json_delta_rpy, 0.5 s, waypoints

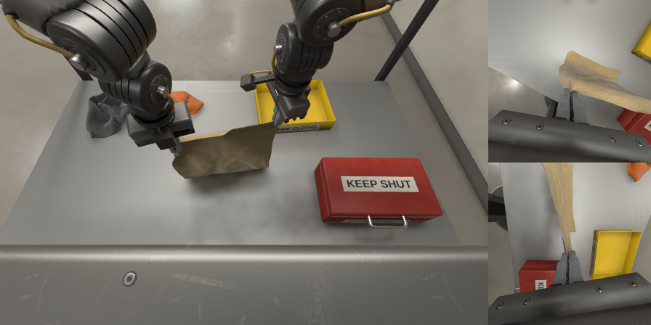R 477 -83 296, 12 5 -99, 94 32 13, 2. L 395 159 296, 11 3 -99, 30 -95 1, 3. Base. Head 0 61. Camera 116 0 725, 48 0 -87, 0 -100 0

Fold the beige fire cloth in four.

{"right": {"position": {"x": -51.4, "y": -20.7, "z": -61.0}, "rotation": {"roll": -3.8, "pitch": 8.8, "yaw": -0.5}, "grip": 0.00}, "left": {"position": {"x": -52.3, "y": -15.1, "z": -61.2}, "rotation": {"roll": -2.3, "pitch": 8.9, "yaw": 0.2}, "grip": 0.00}, "base": {"forward": -0.2, "left": 0.0, "turn_left": 0.0}}
